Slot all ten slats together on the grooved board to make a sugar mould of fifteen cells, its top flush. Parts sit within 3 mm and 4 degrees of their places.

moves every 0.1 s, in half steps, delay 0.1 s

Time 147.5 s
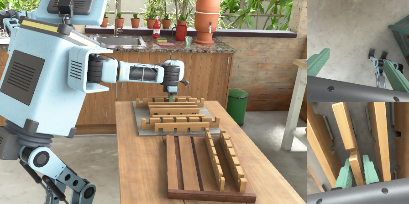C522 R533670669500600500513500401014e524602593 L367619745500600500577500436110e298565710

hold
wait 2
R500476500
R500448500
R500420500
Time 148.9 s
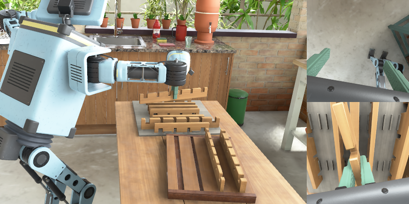C522 R537649642501600501539500408012e528592565 L367619745500600500577500436110e298566710

R514500391500470500500
R516498391500470500500
R516498391498470500500
R514500391498468500500
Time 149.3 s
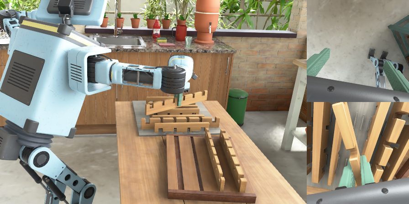C522 R540649618502600502559500420012e524593542 L367619745500600500577500436110e298566710

R514500391500468500500
R514498391500470500500
R514498391500470500500
R514500393500468500500e444500425
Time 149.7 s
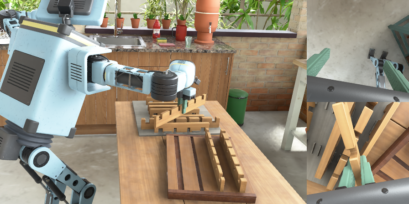C522 R543649594502600502577500436012e514592522 L367619745500600500577500436110e298566710

R514500393500468500500e442506431
R514498391500470500500e439508438
R516498391500470500500
R514500391500468500500
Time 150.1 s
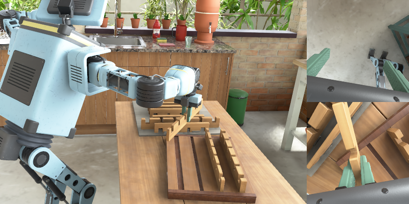C522 R546649571502600502590500455012e501593506 L367619745500600500577500436110e298566710

R514500391500468500500
R514498393500468500500
R514500393500470500500e450504469
R514502393500470500500e457506476
